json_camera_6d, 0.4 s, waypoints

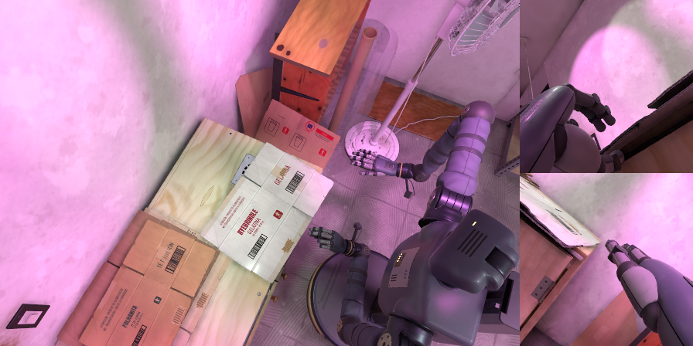R 437 -5 1482, -56 14 81, -77 -44 -46, 30, tips 55 104 74, 27 143 97, 5 154 102, -18 145 97, -40 123 85. L 206 237 1369, -96 -14 25, 17 41 89, 32, tips 15 -24 124, 23 -71 125, 6 -70 125, -10 -40 66, -22 -39 59. Base. Camera 2161, 0 -38 -93
{"right": {"position": [0.437, -0.005, 1.482], "rotation": [-0.296, 0.885, -0.360, -0.772, -0.444, -0.456], "gripper": 0.030, "thumb": [0.055, 0.104, 0.074], "index": [0.027, 0.143, 0.097], "middle": [0.005, 0.154, 0.102], "ring": [-0.018, 0.145, 0.097], "little": [-0.040, 0.123, 0.085]}, "left": {"position": [0.206, 0.237, 1.369], "rotation": [0.226, -0.900, 0.372, 0.170, 0.413, 0.895], "gripper": 0.032, "thumb": [0.015, -0.024, 0.124], "index": [0.023, -0.071, 0.125], "middle": [0.006, -0.070, 0.125], "ring": [-0.010, -0.040, 0.066], "little": [-0.022, -0.039, 0.059]}, "base": [0.000, 0.000, 0.000]}

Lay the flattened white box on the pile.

{"right": {"position": [0.436, -0.005, 1.482], "rotation": [-0.296, 0.885, -0.360, -0.772, -0.444, -0.455], "gripper": 0.029, "thumb": [0.056, 0.104, 0.074], "index": [0.027, 0.143, 0.097], "middle": [0.005, 0.153, 0.103], "ring": [-0.018, 0.145, 0.097], "little": [-0.040, 0.123, 0.085]}, "left": {"position": [0.168, 0.206, 1.383], "rotation": [0.228, -0.900, 0.372, 0.171, 0.413, 0.894], "gripper": 0.023, "thumb": [0.015, -0.029, 0.124], "index": [0.023, -0.066, 0.125], "middle": [0.006, -0.065, 0.125], "ring": [-0.010, -0.040, 0.067], "little": [-0.021, -0.039, 0.060]}, "base": [0.000, 0.000, 0.000]}
